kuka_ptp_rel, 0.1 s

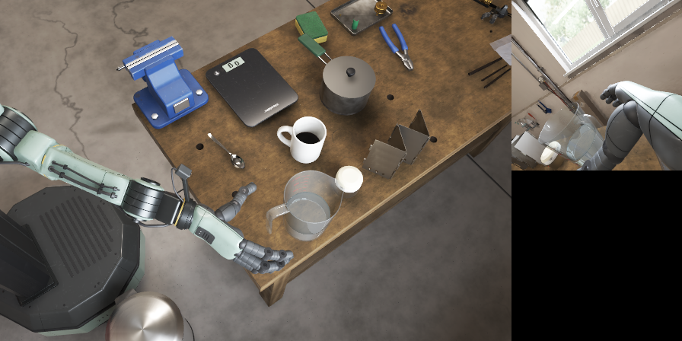R joints 61 15 82 26 -26 50, 510 -586 107, 92 -17 -36, -18 -98 0, 115, tips 20 -28 138, 27 140 140, 5 141 140, -16 142 136. Torso joints 735. Camera 273 -841 1008, 28 36 -89, 82 -58 2

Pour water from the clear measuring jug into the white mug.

PTP_REL {A1 -0.02, A2 0.04, A3 -0.12, A4 0.03, A5 0.08, A6 -0.04}
